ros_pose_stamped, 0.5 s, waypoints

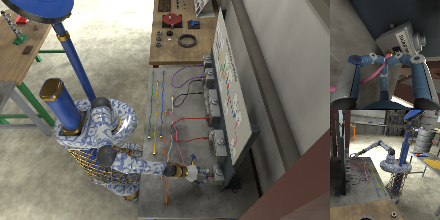R 666 -302 74, 88 6 -47, 29 -85 44, 7, tips 0 -9 134, 10 6 128, -12 4 134. Base. Camera 475 -745 1305, -4 59 -81, 100 3 -3
pose: {position: {x: 0.6661, y: -0.3017, z: 0.0740}, orientation: {x: 0.821, y: 0.246, z: 0.502, w: 0.116}}
gripper: {position: 0.0071}
thumb: {thumb_x: 0.0000, thumb_y: -0.0093, thumb_z: 0.1341}
index: {index_x: 0.0102, index_y: 0.0063, index_z: 0.1282}
middle: {middle_x: -0.0125, middle_y: 0.0044, middle_z: 0.1336}
base: {forward: 0.0000, left: 0.0000, turn_left: 0.000}

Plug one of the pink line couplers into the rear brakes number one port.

pose: {position: {x: 0.6658, y: -0.3022, z: 0.0748}, orientation: {x: 0.820, y: 0.246, z: 0.503, w: 0.117}}
gripper: {position: 0.0134}
thumb: {thumb_x: 0.0000, thumb_y: 0.0132, thumb_z: 0.1132}
index: {index_x: -0.0115, index_y: -0.0066, index_z: 0.1085}
middle: {middle_x: 0.0151, middle_y: -0.0089, middle_z: 0.1042}
base: {forward: 0.0002, left: 0.0000, turn_left: 0.000}
